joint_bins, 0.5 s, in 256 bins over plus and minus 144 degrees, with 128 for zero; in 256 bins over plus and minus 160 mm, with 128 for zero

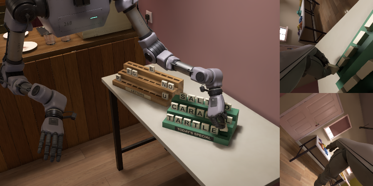R joints -22 16 126 144 50 -150, 422 -327 214, 38 -48 -79, 86 -13 49, 96, tips 15 -12 123, 26 105 124, 5 106 125, -16 106 122, -40 102 103. L joints 16 18 74 37 -60 -89, 566 400 104, 38 37 -85, -39 89 21, 8, tips 15 -36 125, 21 -58 126, 5 -59 125, -12 -43 56, -28 -40 51. Torso joints 645. Base. Camera 1294 -520 965, -71 47 -52, 57 82 -4

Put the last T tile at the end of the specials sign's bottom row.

128 128 128 128 128 128 255 128 128 128 128 128 128 128 128 128 128 128 128 128 128 128 129 127 125 128 130 126 0 128 128 128 128 128 128 128 128 128 128 128 128 128 128 128 128 128 128 128
